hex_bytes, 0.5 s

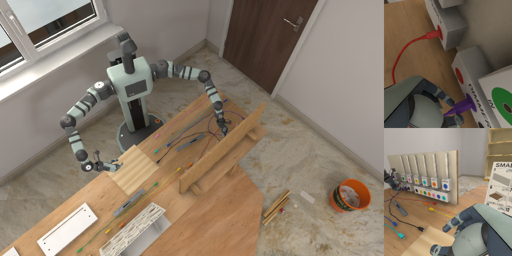R -382 1691 666, 44 62 65, 83 -1 -55, 15, tips 13 20 104, 13 59 105, 5 37 62, -8 34 55. L 324 1841 935, 0 59 -81, -48 -71 -52, 8, tips 12 -24 104, 13 -54 105, 5 -36 61, -8 -34 55. Base. Camera 1892, 4 88 48, 100 -5 0

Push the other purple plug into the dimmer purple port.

802801801800800800D0380080080080080080080080080080080080078E8017B77A18E6869E54800800800800800800801801810800800800800800800
